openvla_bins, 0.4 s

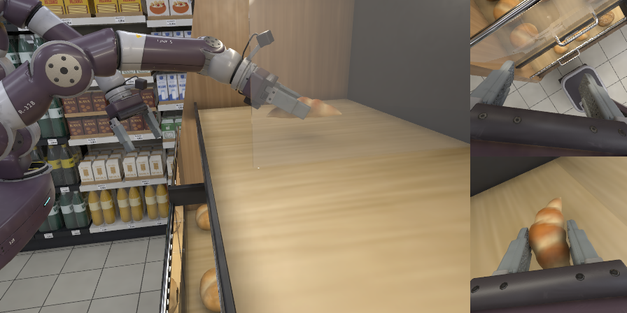R 139 -102 662, 88 48 -1, -21 36 -91, 52. L -254 -46 892, 44 88 16, -54 41 -74, 94. Camera 1506, -4 -94 -35

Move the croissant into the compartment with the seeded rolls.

109 127 126 126 130 127 138 128 128 128 128 128 128 255
